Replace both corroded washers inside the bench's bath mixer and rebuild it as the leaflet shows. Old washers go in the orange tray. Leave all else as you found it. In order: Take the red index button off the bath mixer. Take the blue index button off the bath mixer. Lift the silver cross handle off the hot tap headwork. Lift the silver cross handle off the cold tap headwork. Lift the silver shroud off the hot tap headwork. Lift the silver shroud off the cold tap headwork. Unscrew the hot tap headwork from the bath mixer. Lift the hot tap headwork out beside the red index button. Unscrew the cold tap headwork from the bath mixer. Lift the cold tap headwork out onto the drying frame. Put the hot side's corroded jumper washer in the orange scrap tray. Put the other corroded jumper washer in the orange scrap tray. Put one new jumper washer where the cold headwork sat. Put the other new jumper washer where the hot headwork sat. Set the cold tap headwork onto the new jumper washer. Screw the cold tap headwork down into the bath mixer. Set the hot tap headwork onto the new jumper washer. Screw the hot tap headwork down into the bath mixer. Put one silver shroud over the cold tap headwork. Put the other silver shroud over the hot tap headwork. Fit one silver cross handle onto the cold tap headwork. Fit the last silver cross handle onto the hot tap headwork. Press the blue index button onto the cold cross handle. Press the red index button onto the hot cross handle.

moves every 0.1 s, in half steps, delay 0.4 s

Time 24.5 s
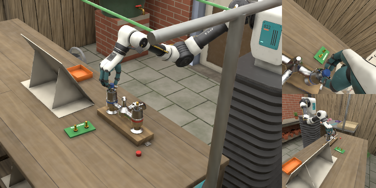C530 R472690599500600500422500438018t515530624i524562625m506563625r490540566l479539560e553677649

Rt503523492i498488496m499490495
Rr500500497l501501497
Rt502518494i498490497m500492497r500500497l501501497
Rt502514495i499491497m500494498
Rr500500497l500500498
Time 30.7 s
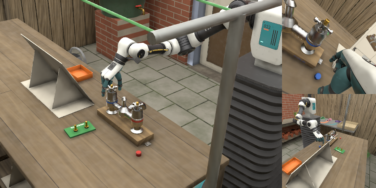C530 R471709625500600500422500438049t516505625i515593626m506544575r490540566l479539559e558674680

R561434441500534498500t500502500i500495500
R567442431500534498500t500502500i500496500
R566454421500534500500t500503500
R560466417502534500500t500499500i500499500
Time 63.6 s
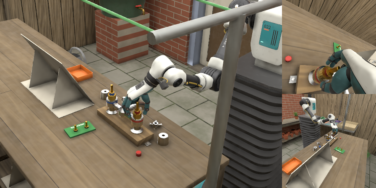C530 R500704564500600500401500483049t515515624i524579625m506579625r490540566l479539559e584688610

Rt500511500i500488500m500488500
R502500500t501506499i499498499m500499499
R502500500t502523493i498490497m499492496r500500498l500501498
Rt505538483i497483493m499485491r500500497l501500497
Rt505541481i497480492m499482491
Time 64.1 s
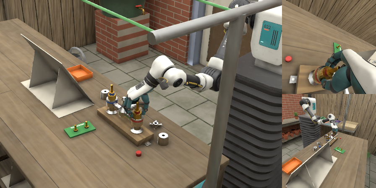C530 R500704564500600500401500483031t515522625i524569626m506568626r490540566l479539559e584688610

Rt506542481i497476492m500479491r500500497l501501498
Rr500500497l500500498
Rl500500498
Ri497477492r500500497l500500498
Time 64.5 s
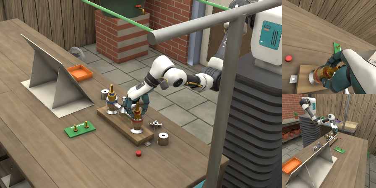C530 R500704564500600500401500483028t514525624i523568625m506567624r490540563l479539557e584689610

hold
Rr500501497l500501498
hold
R502498498
R502498496t506543480r500501498l500501499
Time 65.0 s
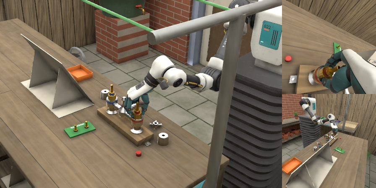C530 R500704564500600500401500483028t515524624i524568625m508567625r490541558l479540553e584688610

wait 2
R502498496500488502500r499502499l500501499
R502498496500476502500
R502498496500468500500
R503498494500462500500
R503498492498458500500
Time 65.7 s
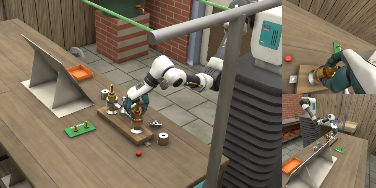C530 R500704564500600500401500483028t515524624i524568625m508567625r490542556l478541551e584689610

R505498491498458500500t500543480m498483492
R507498491498456500500
R507498491498456500500t497543481
R509498491498454500500
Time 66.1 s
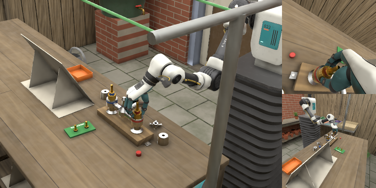C530 R500704564500600501408500461027t521524624i523568625m507565625r490543556l478542551e581690615

R509498491498458498500t496542481m501484493
R509498491498472498500
R507498493500488500500
R507498495500496500500t505541482i498479492m499481491
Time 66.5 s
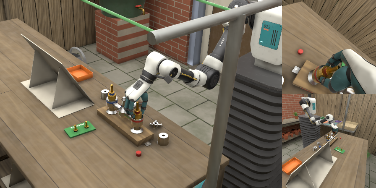C530 R500704564499600501425500433027t520525624i522569626m505565624r490543556l478542551e577690620

hold
R504498496498496500500t507531490i498485496m499485494
R502498498500484500500t503511498i498496499m500494499
R502498500500466498500t502499500i499502500m500501500
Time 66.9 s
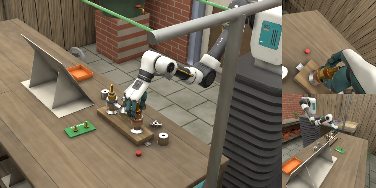C530 R500704563499600501434500425027t509525624i524566625m507567625r490543556l478542551e575690621

R500498502500442498500t501499500i499502500
R500498502500422500500
R502498500500412500500t505504500m500499500r500497510l501497509
R502498500500408500500t506510499i499496499m500496499l501497508
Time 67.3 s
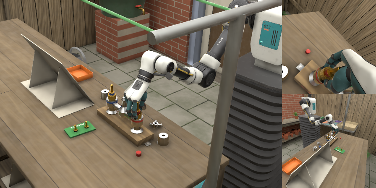C530 R500704563499600500440500420029t509523624i524567625m507568626r490543556l478542551e573689623

R502498500500408500500t505518497i499492498m499493498r500499505l501498505
R502498500498410498500t502525494i499488497m499489496r500501498l501501498
R502498500498420498500t500523494r500500497
R502498500500428500500t499520494i499489497r500500497
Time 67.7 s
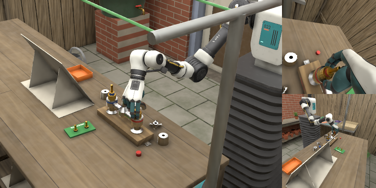C530 R500704563499600501500501400032t513522624i524569626m507569626r490540563l479539557e562681625

R502498500500438502500t500511497i499493498m500494498r500500499
R502498500500450500500t501501500i499499500m500499500r500500501l500500501
R502496500500460500500t501498500i499502500m500502500
R502496500500482500500t500496500i500504500m500504500
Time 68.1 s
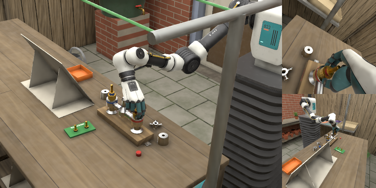C530 R500704563500600500550500414028t513525624i524569625m506568625r490541561l479540555e553665617

R502498500502510500500t500495500i500505500m500506500r500500501l500499501
R504500502502528502500r500500502l500500502
R504500502500544502500t501498500i500501500m501502500l500500502
R504500500500558500500r500500502l500500502
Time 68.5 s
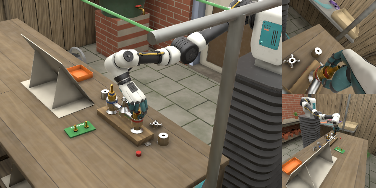C530 R500704563500600500576500435033t514523624i524571626m506570626r490541562l479540556e550651609

R504498498500566500500r500500502
R504498498500578500500
R504500500500596500500l501500501
R504500500498606500500
